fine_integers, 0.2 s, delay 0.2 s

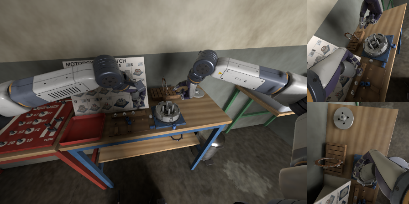R 579 -221 974, 54 60 -59, -10 -65 -75, 7, tips 15 31 124, 15 62 125, 7 44 74, -10 40 66, -21 39 59. L 510 -18 977, 0 0 -100, -74 67 0, 2, tips 15 -34 125, 16 -59 126, 7 -44 74, -10 -40 66, -22 -39 60. Base. Camera 133 -15 1307, 74 -13 -65, -18 -98 0
57881,-22075,97383,-22376,4098,-6019,733,1518,3056,12428,1541,6192,12535,667,4384,7395,-996,4001,6566,-2134,3929,5936,51041,-1754,97679,12763,-28690,71,213,1468,-3434,12466,1564,-5917,12551,666,-4379,7444,-989,-3978,6554,-2158,-3900,5972,0,0,0

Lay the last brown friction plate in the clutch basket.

64155,-21057,99550,-27295,1792,-6125,500,1523,3290,12408,1561,5802,12509,567,4385,7406,-1000,3992,6563,-2112,3921,5895,51028,-1739,97677,12758,-28685,88,206,1466,-3439,12467,1552,-5907,12549,665,-4372,7446,-992,-3982,6588,-2120,-3912,5954,5,0,0
